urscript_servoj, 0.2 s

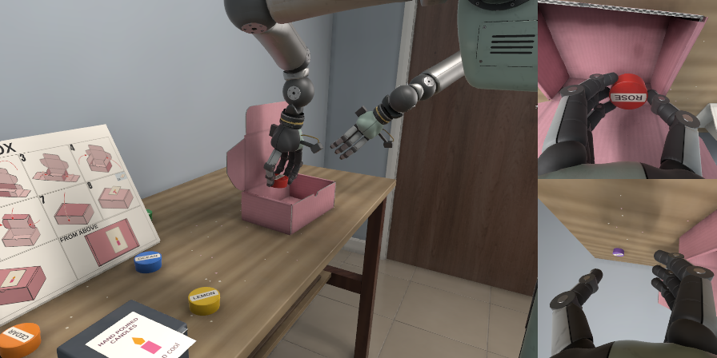R joints 56 67 -99 127 0 -56 -15, 520 -239 155, 74 6 -67, -25 95 -19, 73, tips 0 -46 145, 23 45 147, 0 44 147, -23 44 147. L joints 83 22 -105 96 -69 -21 76, 536 80 115, 22 1 -98, -6 100 0, 50, tips 0 36 145, 23 -22 147, 0 -32 146, -23 -23 146. Torso joints 846. Base. Camera -56 865 423, 59 -75 -30, -78 -63 2
servoj([0.9773, 1.1762, -1.7269, 2.2207, 0.0049, -0.9809, -0.2576]) # right
rq_move(107) # right
set_thumb([0.000, -0.046, 0.145]) # right
set_index([0.023, 0.045, 0.147]) # right
set_middle([0.000, 0.044, 0.147]) # right
set_ring([-0.023, 0.044, 0.147]) # right
servoj([1.4399, 0.3842, -1.8393, 1.6782, -1.2129, -0.3718, 1.3277]) # left
rq_move(154) # left
set_thumb([0.000, 0.036, 0.145]) # left
set_index([0.023, -0.022, 0.147]) # left
set_middle([0.000, -0.032, 0.146]) # left
set_ring([-0.023, -0.023, 0.146]) # left
set_torso([0.846])
set_base([0.000, 0.000, 0.0000])

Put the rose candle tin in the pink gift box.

servoj([0.9774, 1.1755, -1.7270, 2.2213, 0.0052, -0.9822, -0.2580]) # right
rq_move(105) # right
set_thumb([0.000, -0.047, 0.145]) # right
set_middle([0.000, 0.045, 0.147]) # right
servoj([1.3770, 0.3550, -1.8636, 1.5878, -1.1384, -0.4044, 1.2584]) # left
rq_move(184) # left
set_thumb([0.000, 0.025, 0.143]) # left
set_index([0.023, -0.015, 0.144]) # left
set_middle([0.000, -0.026, 0.145]) # left
set_ring([-0.023, -0.018, 0.145]) # left
set_base([0.000, 0.000, 0.0003])
